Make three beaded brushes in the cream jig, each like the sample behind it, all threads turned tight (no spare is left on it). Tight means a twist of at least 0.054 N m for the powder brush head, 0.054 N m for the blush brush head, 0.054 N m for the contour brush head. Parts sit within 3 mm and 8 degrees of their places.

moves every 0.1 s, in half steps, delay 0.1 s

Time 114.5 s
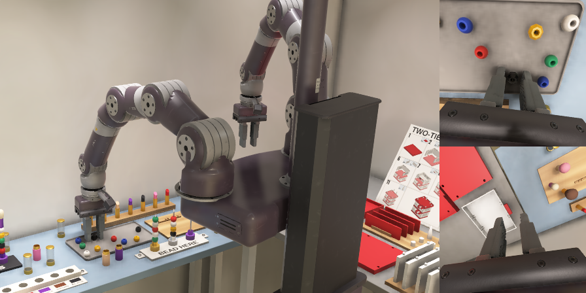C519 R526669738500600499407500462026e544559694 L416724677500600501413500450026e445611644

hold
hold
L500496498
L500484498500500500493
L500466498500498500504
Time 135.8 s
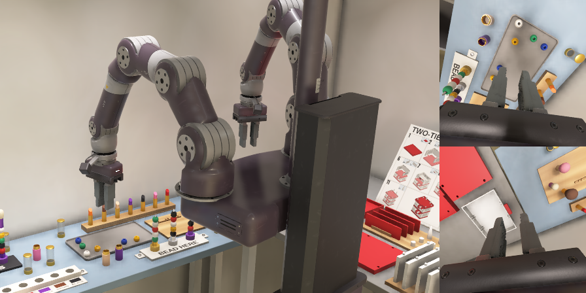C519 R526669738500600499407500462026e544559694 L423694666500600500418500557022e453579636

L430570477500524502500
L462588487500530502500
L486584494502528502500
L496560496502520502500
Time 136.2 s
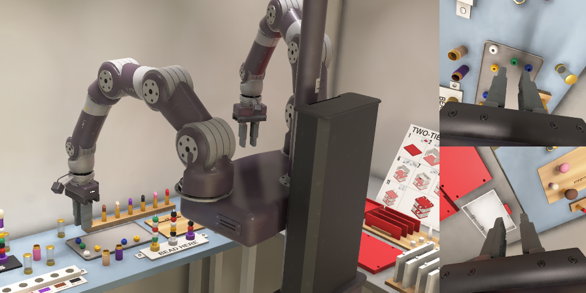C519 R526668737500600499407500462026e544559694 L411710663501600499430501572022e442593635

L500534496502512502500
L502514498500504502500
hold
hold
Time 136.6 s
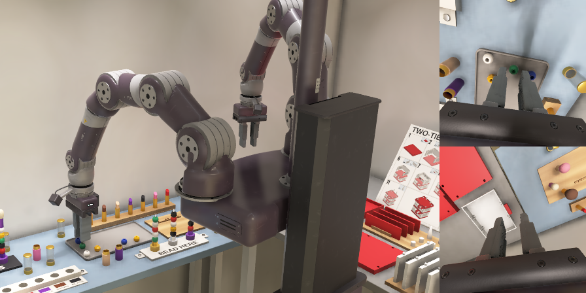C519 R526668737500600499407500462026e544559694 L411716663500600500436500576022e440601636

hold
L500504498500508500500
L500510498502516500500
L500520500502520500500
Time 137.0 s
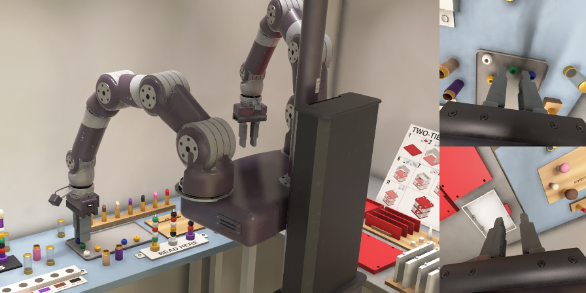C519 R526669737500600499407500462026e544559694 L411717663500600500439500579022e440601636

L498526500500518500500
L500528500500510500500
L500522500
L500512498
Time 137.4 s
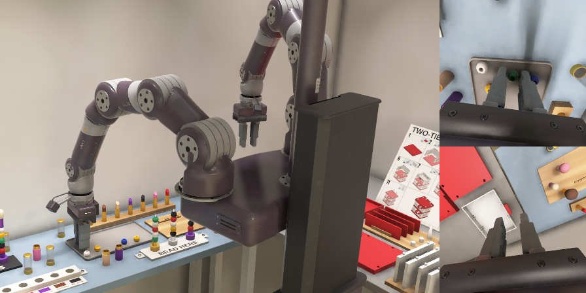C519 R526669738500600499407500462026e544559694 L411723663500600500447500585022e439606637

hold
hold
L502498500500500500490
hold
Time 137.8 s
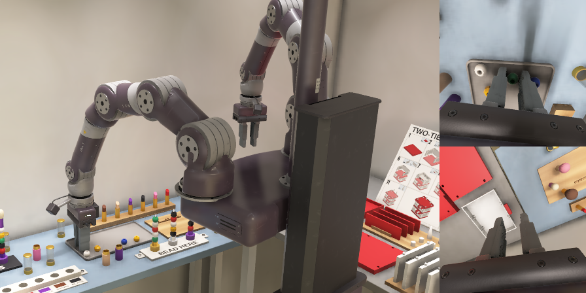C519 R526668737500600499407500462026e544559694 L411724663500600500447500585022e439608637

hold
L500498498
L500494498500500500495
L500480498500498500500
L500462498500496500500
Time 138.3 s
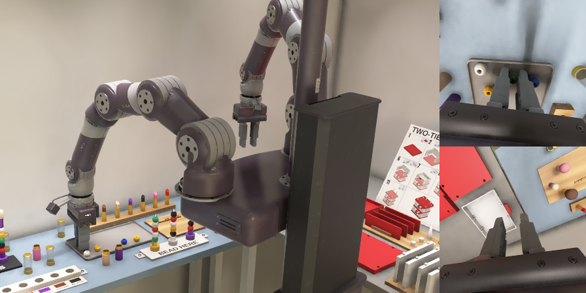C519 R526669738500600499407500462026e544559694 L411723663500600500447500585016e439608637

L502432498500490500500
L504404498500486500500
L512390500500484500500
L526394502500482498500
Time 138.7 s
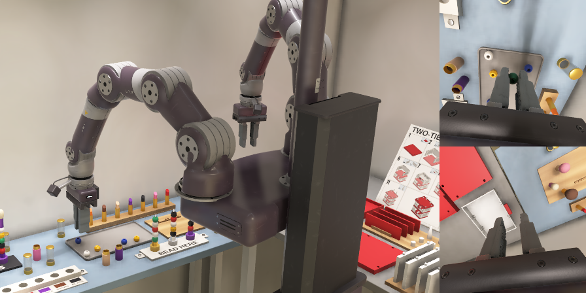C519 R526669737500600499407500462026e544559694 L411707663499600501440499580016e441596635

L554410513498480498500
L582434521498482498500
L600464525500484498500
L610486529500488498500
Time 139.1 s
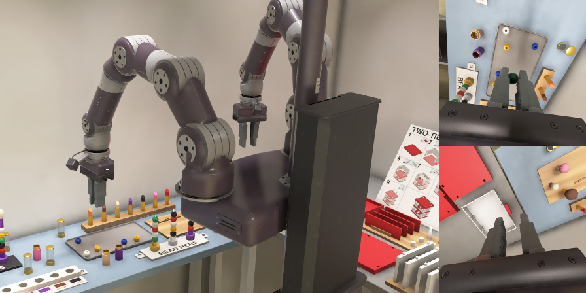C519 R526669737500600499407500462026e544559694 L423691667499600501430499571016e451579634

L612496529500490498500
L612500529500492498500
L612500529500494498500
L614500530500494498500
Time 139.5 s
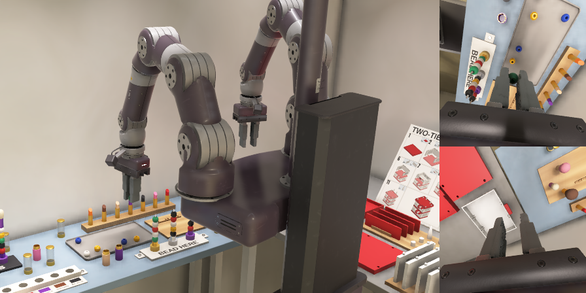C519 R526669738500600499407500462026e544559694 L447690673499600500425499566016e464574639

L612500529
L612502527500496498500
L612500529500496498500
L604500527500496498500
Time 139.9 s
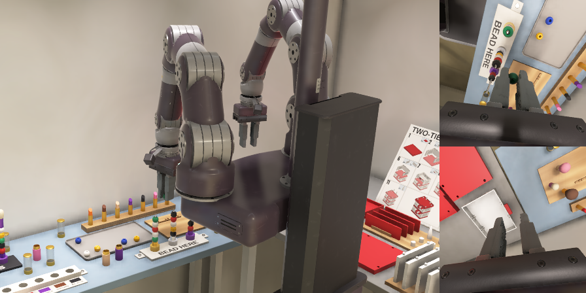C519 R526669738500600499407500462026e544559694 L470690680499600500423499563016e478573643

L580500521500496498500
L554500513
L528500504
hold
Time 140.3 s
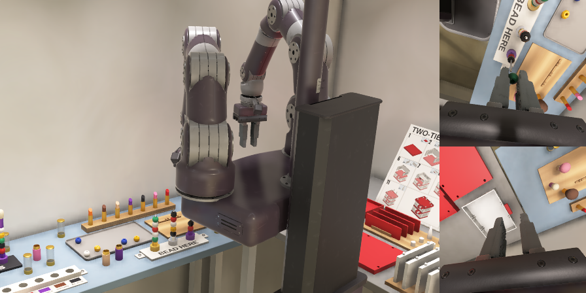C519 R526669738500600499407500462026e544559694 L485690684499600500421500562016e489574646

hold
hold
L500508498
L500518498
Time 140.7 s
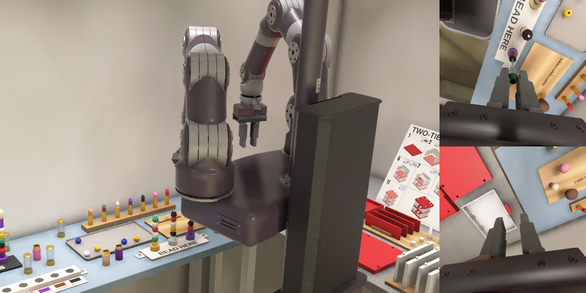C519 R526669738500600499407500462026e544559694 L486691684500600500421500562016e489574647

L500522498
L500524496
L500526496
L500532498
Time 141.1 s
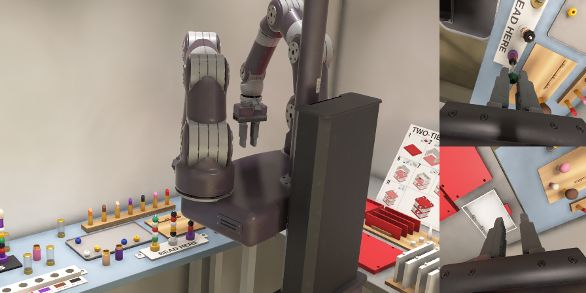C519 R526669738500600499407500462026e544559694 L486696684500600500421500562016e489577648

L500542500
L500552498
L500544498
L500530496
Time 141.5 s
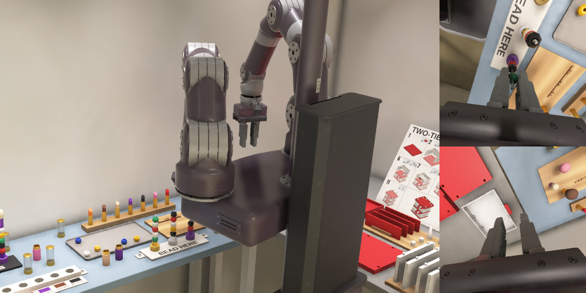C519 R526669738500600499407500462026e544559694 L486706684500600499421501562016e489584652

hold
L500502496
hold
hold
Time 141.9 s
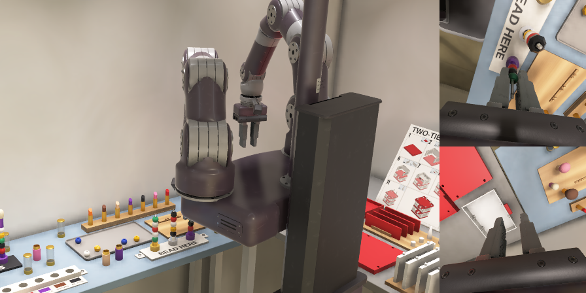C519 R526669738500600499407500462026e544559694 L486708684500600500421500562016e488588653

L500498498502500500510
hold
L500498498
hold
L500496498
L500482498
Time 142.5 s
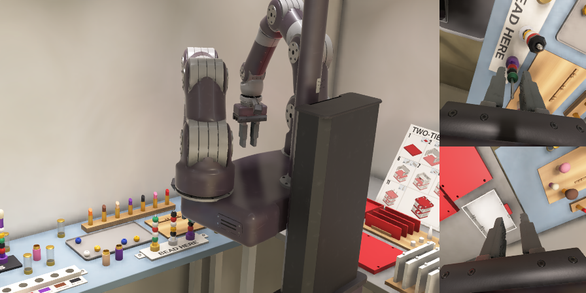C519 R526669738500600499407500462026e544559694 L486708684500600501421500562026e488588653

L498462498500504500500
L494434496500508500500
L484416490500510500500
L456426479
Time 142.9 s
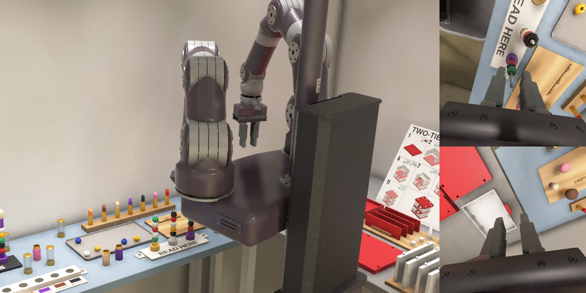C519 R526669738500600499407500462026e544559694 L485701684500600501423500564026e488581650

L426452467
L407480461498498500500
L399500459498496500500
L397510457498494500500
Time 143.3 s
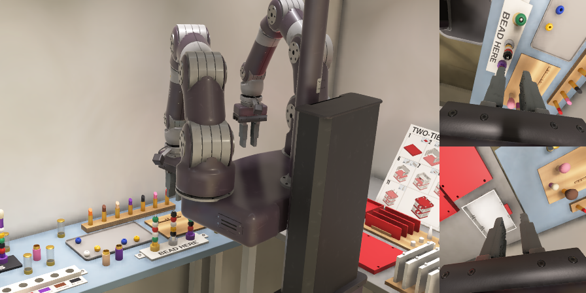C519 R526669737500600499407500462026e544559695 L471690679500600501425500566026e480572643

L397512457500494502500
L397512457500494502500
L395512457500494502500
L395514457500494502500
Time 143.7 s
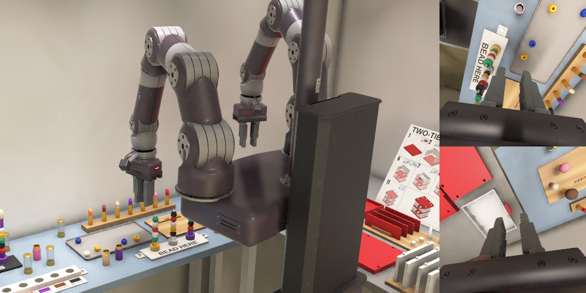C519 R526669738500600499407500462026e544559694 L450692671501600501422500563026e466574639

L399518459
L406536463498502502500
L420558469498508502500
L450580477500514502500
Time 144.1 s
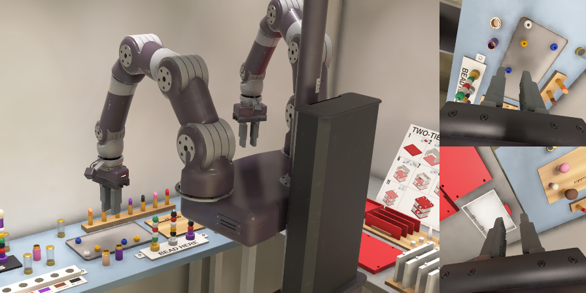C519 R526668737500600499407500462026e544559694 L429697663501600501421500561026e453580635

L478590488502520502500
L494574496500516502500
L500548498500510502500
L500524498502506502500
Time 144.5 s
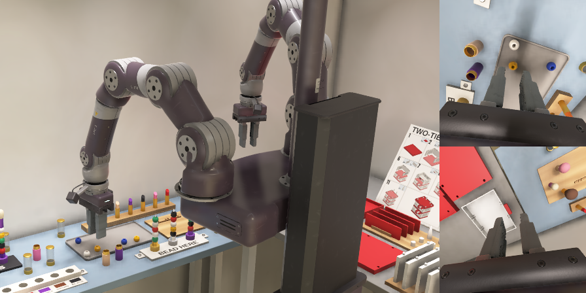C519 R526669738500600499407500462026e544559694 L422714660501600500428501570026e445594636

hold
hold
hold
L502502498500492500500
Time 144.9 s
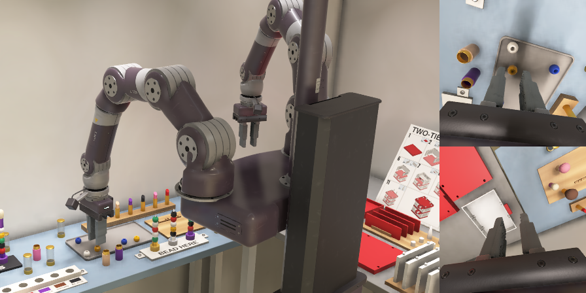C519 R526668737500600499407500462026e544559694 L422717660500600501430500572026e444597637

L502508498498486500500
L502518498498482500500
L502526498500482500500
L500526498500488500500
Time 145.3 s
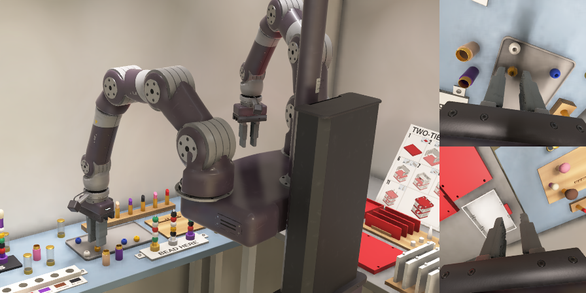C519 R526669737500600499407500462026e544559694 L422719660500600500424500565026e444599637

L500522498
L502512498
hold
hold
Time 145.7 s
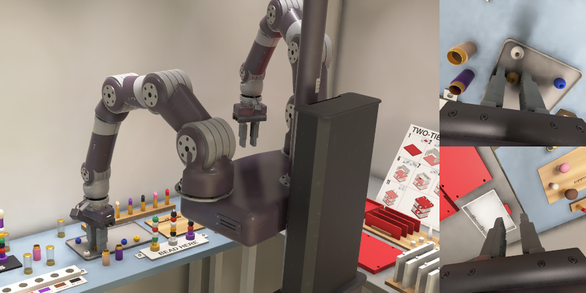C519 R526669738500600499407500462026e544559694 L422724660500600500421501561026e444603638

L500498498500500502487
hold
hold
L500498500500500500493
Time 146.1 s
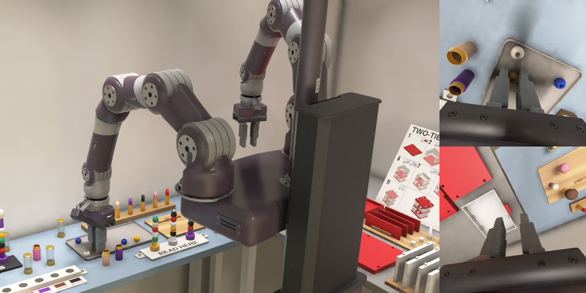C519 R526669737500600499407500462026e544559694 L422724660500600500421500561017e444603638

L500496500
L502484498500498500500
L502466498500496500504
L502438498500492500500
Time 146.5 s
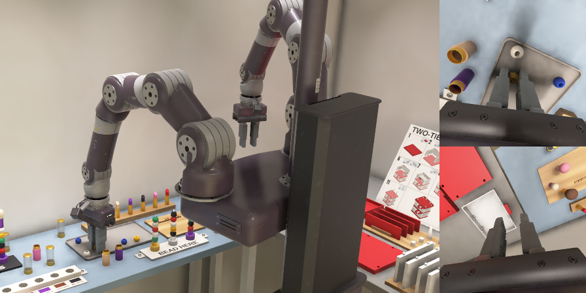C519 R526669738500600499407500462026e544559694 L422723660500600500421500561017e444602638

L502414498500488500500
L506400500500484498500
L516400502500484498500
L538410511500484498500
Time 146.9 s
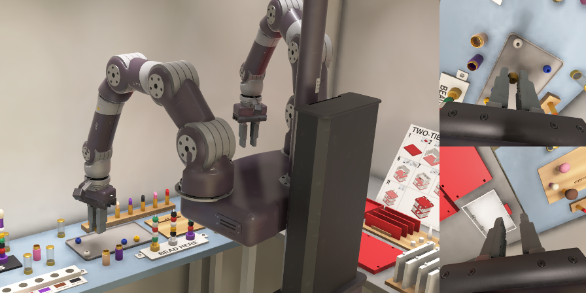C519 R526669737500600499407500462026e544559694 L422706660499600500416499554017e447588635

L560424521500482498500
L580452529498484498500
L594476533498488500500
L600494535500492500500
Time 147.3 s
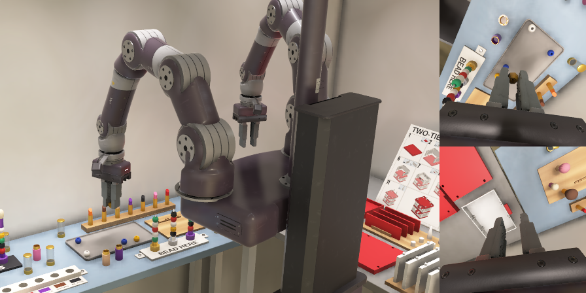C519 R526668737500600499407500462026e544559694 L434691665499600500410500543017e457574634

L600498537502492498500
L600500535500492498500
L602500535500494498500
L602500535500494498500
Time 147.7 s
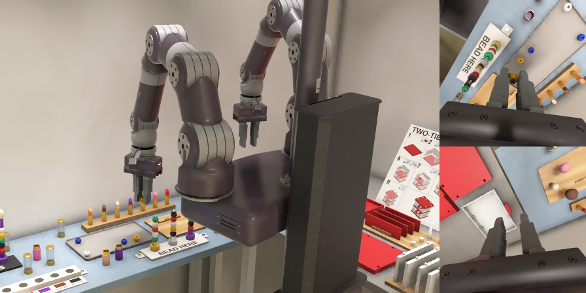C519 R526669738500600499407500462026e544559694 L457690673499600499407499537017e473572641

L602500535502492498500
L598500535502492498500
L590500533500494498500
L568500523500496498500
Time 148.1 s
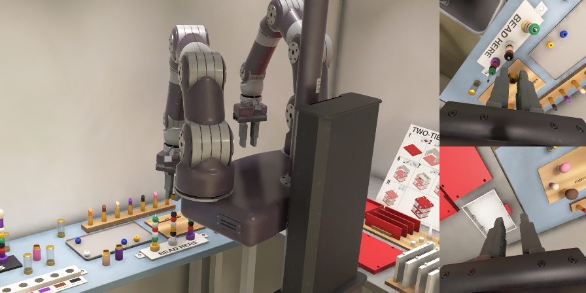C519 R526669738500600499407500462026e544559694 L475690680499600500406499533017e483573644

L544500515
L522500506502498498500
hold
hold
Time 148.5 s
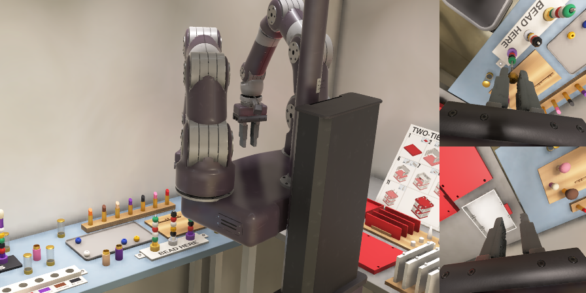C519 R526669738500600499407500462026e544559694 L486690684499600500405500531017e489574647

hold
L502510498
L502522496
L500526496
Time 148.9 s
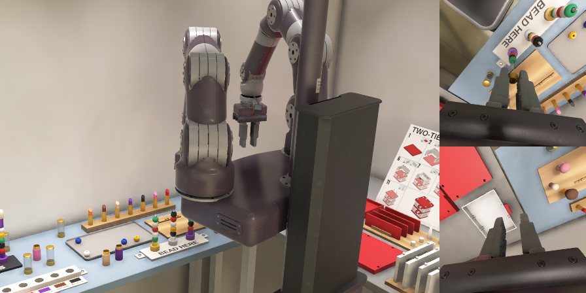C519 R526669738500600499407500462026e544559694 L486691684500600500405500531017e489574647

L500526496
L500534498
L500542498
L500538498
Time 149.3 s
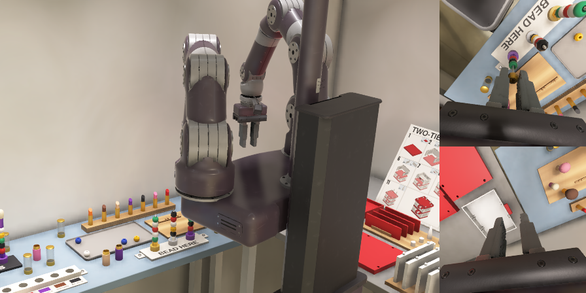C519 R526669738500600499407500462026e544559694 L486698684500600500405500531017e489579650

L500530498
L500516496
hold
hold
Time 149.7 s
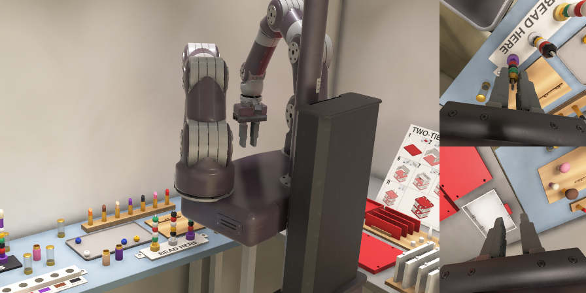C519 R526669738500600499407500462026e544559694 L486705684500600500405500531017e489585652

hold
L500498498500500500510
L500498498500500500509
hold
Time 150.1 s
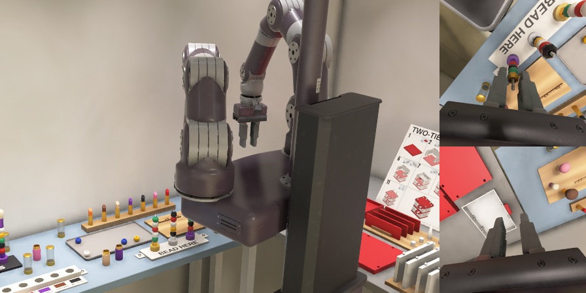C519 R526669738500600499407500462026e544559694 L486705684500600500405500531027e489585652

L500498498
L500494498
L500480498500502500500
L498462496
L484438490500502500500
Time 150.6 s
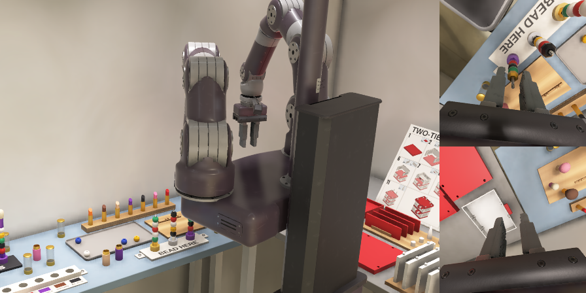C519 R526669738500600499407500462026e544559694 L486703684500600500405500531026e489583652

L464422482
L436444467500496500500
L411474455500488500500
L399498449500482500500
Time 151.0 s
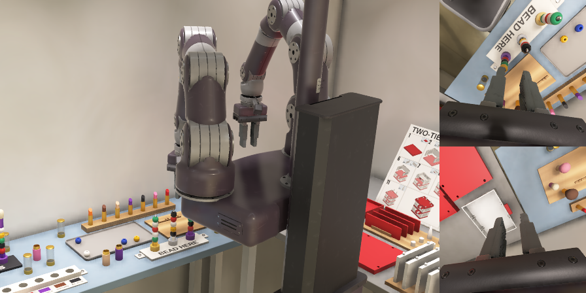C519 R526669738500600499407500462026e544559694 L478690681500600500405500531026e485573645

L397508449498480500500
L397510449498480500500
L397510449500480502500
L397512449500480502500
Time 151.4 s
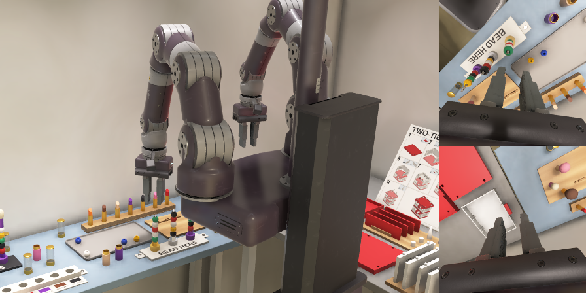C519 R526669738500600499407500462026e544559695 L457691671501600500402501518026e470572639

L395512449498480502500
L395510449498480502500
L397514449500482502500
L403528453500486502500
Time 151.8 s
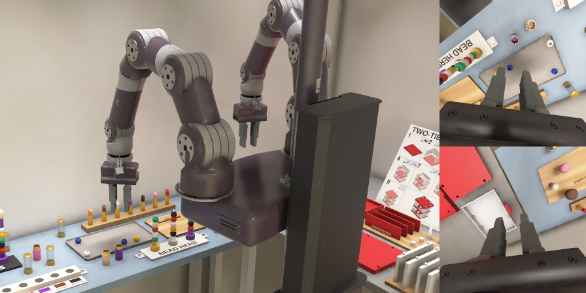C519 R526669738500600499407500462026e544559694 L435693661501600500400501503026e456575634

L413548457500492502500
L440574469500502502500
L468590484500508502500
L488576494500508502500
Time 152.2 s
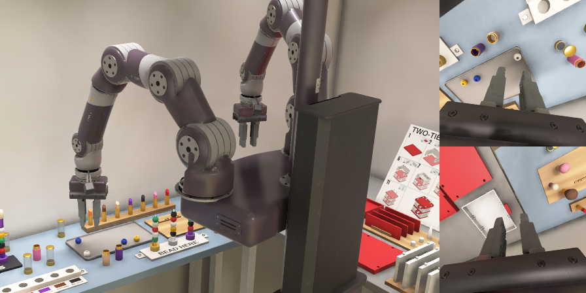C519 R526668737500600499407500462026e544559694 L417703653501600500400501498026e444585630

L498550496500508502500
L502524498
L502508498
hold
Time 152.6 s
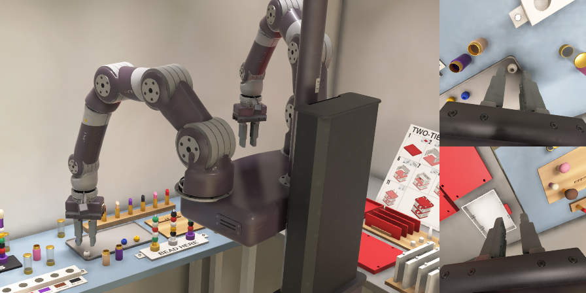C519 R526669738500600499407500462026e544559694 L416715652501600500400501503026e440595631

hold
L502504498500492502500
L502510498500484502500
L502520498500480500500
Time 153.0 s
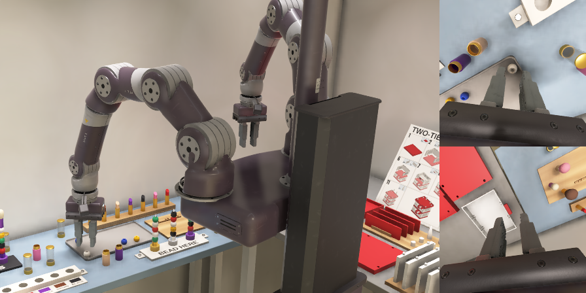C519 R526669737500600499407500462026e544559694 L416716652500600500400500501026e440596632

L500528498500482500500
L500528500
L500522500502496502500
L500512498
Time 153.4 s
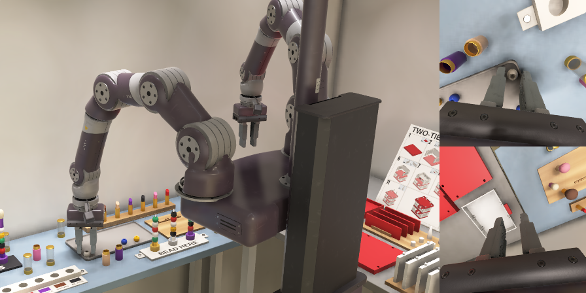C519 R526669737500600499407500462026e544559694 L416721652500600500401500490026e439601633

hold
L502498498500500500500
L502498498500500500487
hold
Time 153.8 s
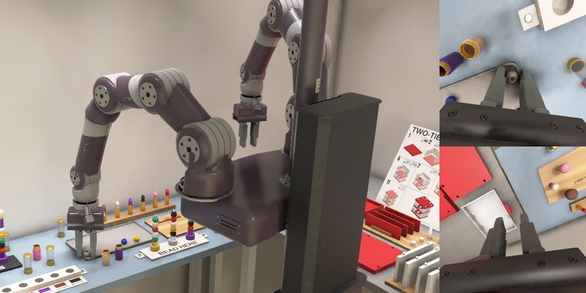C519 R526669737500600499407500462026e544559694 L416723652499600500401499489026e439602633

hold
L500498498500500500494
L500496498500500500494
L502482500500498500500
L502462500500494500500
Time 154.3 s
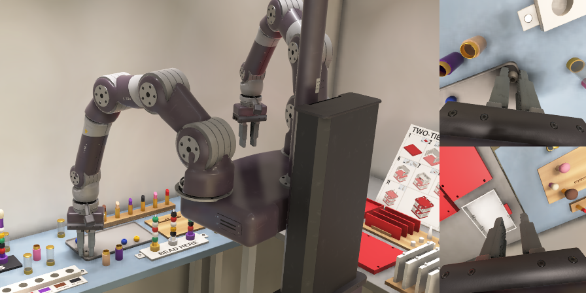C519 R526669737500600499407500462026e544559694 L416723652499600500401499489016e439602633

L502432498500490500500
L504406498500486500500
L512392502500484498500
L524394508498482498500
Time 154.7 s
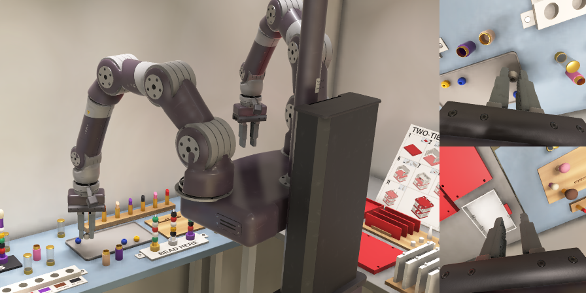C519 R526669737500600499407500462026e544559694 L416707652499600501402499481016e442590631

L550410519498482498500
L574434531500484498500
L591462541500486498500
L601486545500490498500
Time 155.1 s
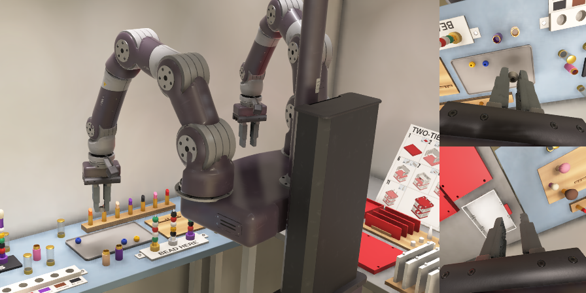C519 R526668737500600499407500462026e544559694 L428690658499600501405499469016e452574629

L605498545500492498500
L605500545500494498500
L603500547500494498500
L605502545500494498500
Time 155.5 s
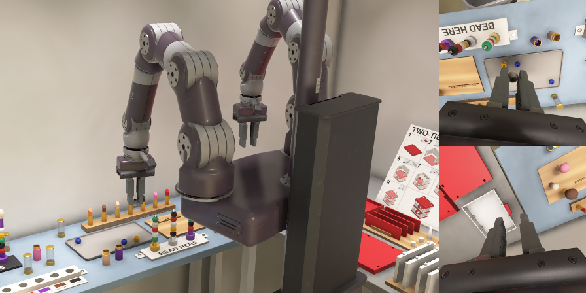C519 R526669738500600499407500462026e544559694 L452689669499600500407499463016e469571638

L605502545502494498500
L605500545502494498500
L603500545500494498500
L597500543500494498500
